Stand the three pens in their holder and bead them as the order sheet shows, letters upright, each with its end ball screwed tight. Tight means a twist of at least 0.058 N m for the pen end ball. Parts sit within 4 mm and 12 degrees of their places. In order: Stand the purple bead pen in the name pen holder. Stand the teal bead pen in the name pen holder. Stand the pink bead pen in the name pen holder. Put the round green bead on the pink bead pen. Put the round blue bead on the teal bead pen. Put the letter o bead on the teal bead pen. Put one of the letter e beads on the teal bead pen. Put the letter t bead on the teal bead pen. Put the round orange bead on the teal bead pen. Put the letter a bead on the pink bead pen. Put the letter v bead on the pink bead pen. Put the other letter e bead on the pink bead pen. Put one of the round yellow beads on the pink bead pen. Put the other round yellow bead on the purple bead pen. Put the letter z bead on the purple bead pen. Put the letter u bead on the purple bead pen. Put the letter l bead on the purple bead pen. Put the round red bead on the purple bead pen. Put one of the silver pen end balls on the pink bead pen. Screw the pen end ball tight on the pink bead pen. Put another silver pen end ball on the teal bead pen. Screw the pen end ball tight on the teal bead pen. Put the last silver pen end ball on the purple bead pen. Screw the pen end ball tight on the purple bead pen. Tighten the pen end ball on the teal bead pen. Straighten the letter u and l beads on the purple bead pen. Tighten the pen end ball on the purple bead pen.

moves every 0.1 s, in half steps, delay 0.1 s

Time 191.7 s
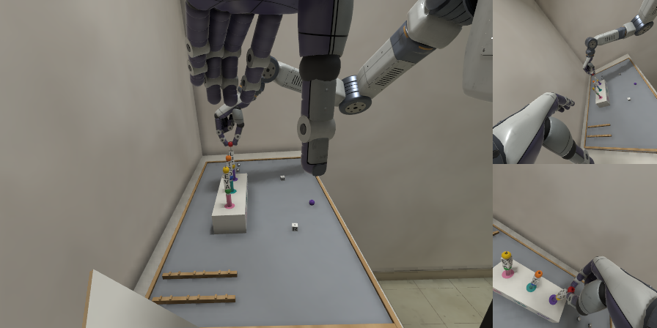C523 R484554421500600492400501503002t515535624i516560625m507545563r490542556l478542551e582532451 L504511298489597523540526412096t515512623i521394624m504394625r487393622l472396602e564516216

hold
hold
hold
R500512500
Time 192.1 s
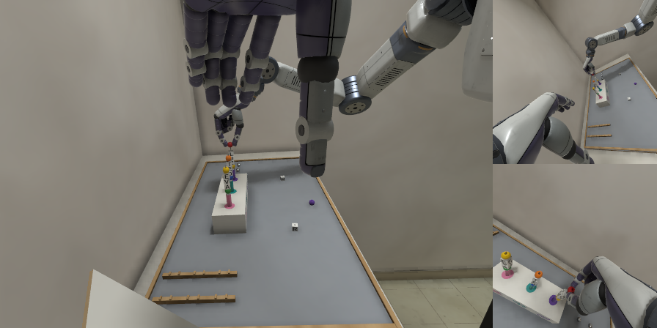C523 R484554421500600492400501503002t515535624i516560625m507545563r490542556l478542551e582532451 L504511298489597523540526412096t515512623i521394624m504394625r487393622l472396602e564516216

R500524500t501506498i501493498r500501500
R500520500t500502499i500498499r500501500
R500508500t500499500i500501500r500499500
Rt500497500i500503500r500499500
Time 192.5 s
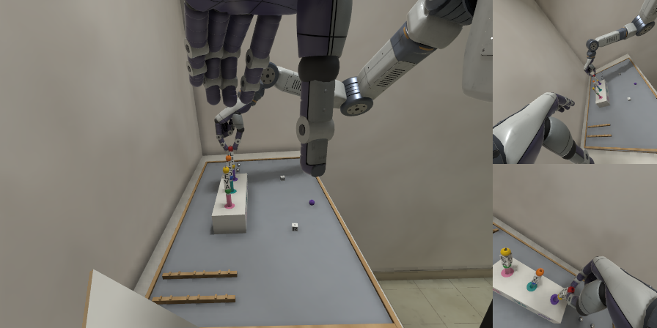C523 R484558421500600492400500503004t515534624i516560625m507545563r490543556l478542551e583533451 L504511298489597523540526412096t515512623i521394624m504394625r487393622l472396602e564516216

Rt500495500i500505500
R500502500t500494500i500506500m500499505r500499504l501498504
Ri500504500m500499504l500499503
Rm499499509r500499507l501498506
